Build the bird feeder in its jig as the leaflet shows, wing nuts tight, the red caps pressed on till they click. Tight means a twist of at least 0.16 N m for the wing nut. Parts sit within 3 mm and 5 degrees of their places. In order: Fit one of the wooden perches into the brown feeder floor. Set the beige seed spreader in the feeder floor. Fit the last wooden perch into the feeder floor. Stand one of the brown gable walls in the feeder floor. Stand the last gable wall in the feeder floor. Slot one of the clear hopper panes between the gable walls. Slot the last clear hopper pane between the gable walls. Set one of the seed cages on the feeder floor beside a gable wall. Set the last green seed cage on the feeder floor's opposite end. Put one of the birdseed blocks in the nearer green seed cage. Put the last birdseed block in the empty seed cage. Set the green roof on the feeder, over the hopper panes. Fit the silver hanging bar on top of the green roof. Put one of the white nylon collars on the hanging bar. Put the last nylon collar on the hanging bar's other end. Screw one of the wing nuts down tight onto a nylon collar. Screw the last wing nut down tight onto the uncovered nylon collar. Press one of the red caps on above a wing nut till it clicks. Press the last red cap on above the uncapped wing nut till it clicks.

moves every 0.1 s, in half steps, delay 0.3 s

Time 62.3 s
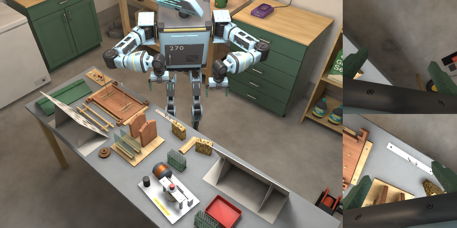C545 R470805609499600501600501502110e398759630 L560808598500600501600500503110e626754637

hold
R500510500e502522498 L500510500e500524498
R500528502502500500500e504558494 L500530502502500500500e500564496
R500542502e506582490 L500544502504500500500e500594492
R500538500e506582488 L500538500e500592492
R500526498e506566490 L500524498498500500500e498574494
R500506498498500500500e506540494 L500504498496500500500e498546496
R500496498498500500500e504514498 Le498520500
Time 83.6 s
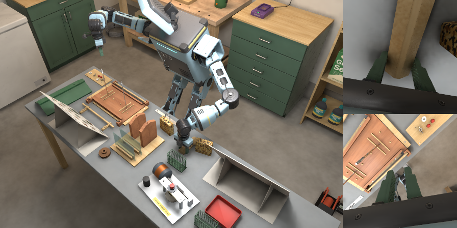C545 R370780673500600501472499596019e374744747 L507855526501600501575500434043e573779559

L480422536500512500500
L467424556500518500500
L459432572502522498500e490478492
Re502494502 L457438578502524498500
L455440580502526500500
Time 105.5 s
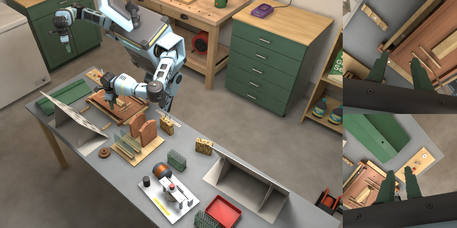C545 R312780686500600501474499597019e317743760 L401820589500600500506500600041e473767563

L560470463500462498500
L558470463500462500500
L560470463500462500500
L560470463500464498500
L560474463500464498500e562480511
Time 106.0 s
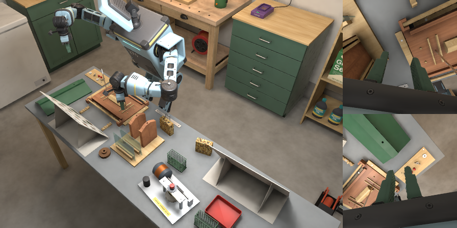C545 R312780686500600501474499597019e317743760 L416813580500600500474500596041e492764562

L560478465500462500500
L560482463500462500500
L560490465502464500500
L550492469500468500500
L538496476500476498500
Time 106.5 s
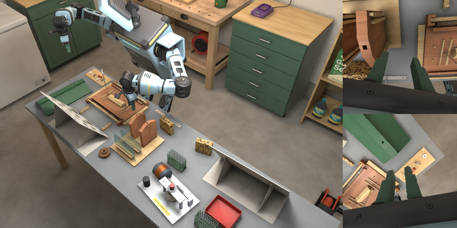C545 R312780686500600501474499597019e317743760 L433806570500600500441500581041e511760565

L522500486500486498500
hold
hold
hold
L498516500
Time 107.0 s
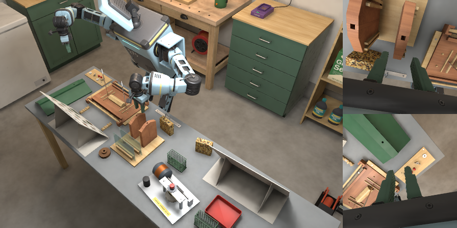C545 R312780686500600501474499597019e317743760 L443804564501600501425500566041e519759568

L498534500500502500500
L500544500
L502544500
L500536500
L500526500
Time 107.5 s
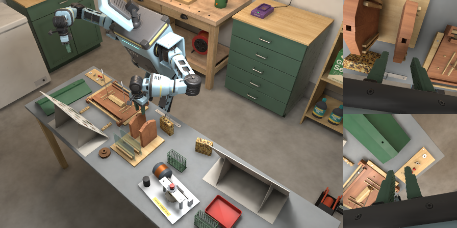C545 R312780686500600501474499597019e317743760 L443812564501600501425500566041e519761568

L500514500
hold
L500500500
L500500500500500500468
hold
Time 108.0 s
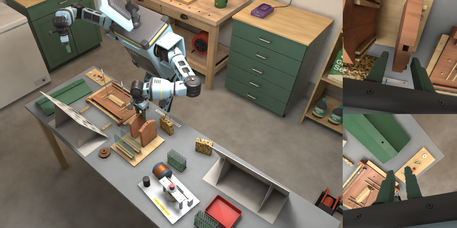C545 R312780686500600501474499597019e317743760 L443817564501600501425500566041e519763568

hold
hold
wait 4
L500472500
L500442500
L498422500
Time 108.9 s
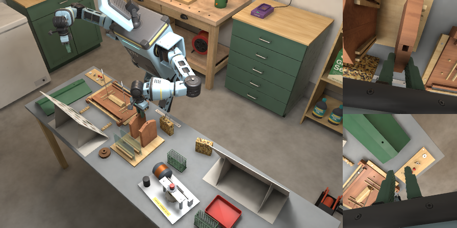C545 R312780686500600501474499597019e317743760 L443817564501600501425500566019e519763568

L496416502498502500500e494468496
L490418510498512500500e482470492
L482428520500522500500e474478490
L474450528502530500500e468488488
L468468532500536502500e464486490
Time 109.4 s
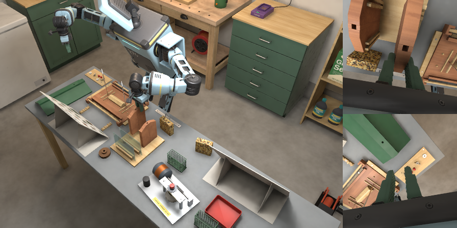C545 R312780686500600501474499597019e317743759 L443799564501600500426500568019e517757567

L466482534500538500500e462488490
L466478534500538502500e462490490
L468482534500538500500e462494490
L468478534500540500500e458490492
L466476534500540502500
